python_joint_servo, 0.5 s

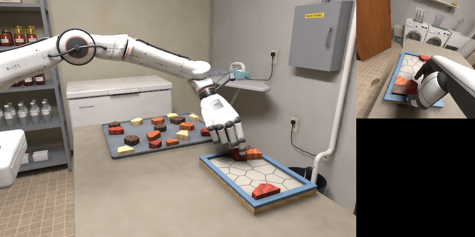R joints 1 66 45 -68 79 104, 871 -165 906, 32 -9 -94, -22 -97 1, 37, tips 21 26 177, 21 107 178, 9 62 105, -14 58 93, -30 56 84. Torso joints 554. Base. Camera 382 -844 1283, 35 88 -32, 93 -38 -2
arm.servo_j([0.012, 1.147, 0.785, -1.183, 1.386, 1.812])
arm.gripper.move(0.037)
arm.move_thumb(0.021, 0.026, 0.177)
arm.move_index(0.021, 0.107, 0.178)
arm.move_middle(0.009, 0.062, 0.105)
arm.move_ring(-0.014, 0.058, 0.093)
arm.move_little(-0.030, 0.056, 0.084)
torso.move(0.554)
base.move(0.000, 0.000, 0.000)

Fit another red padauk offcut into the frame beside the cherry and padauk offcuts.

arm.servo_j([-0.056, 1.080, 0.852, -1.202, 1.612, 1.819])
arm.gripper.move(0.041)
arm.move_thumb(0.021, 0.024, 0.177)
arm.move_index(0.021, 0.110, 0.178)
arm.move_little(-0.030, 0.055, 0.085)
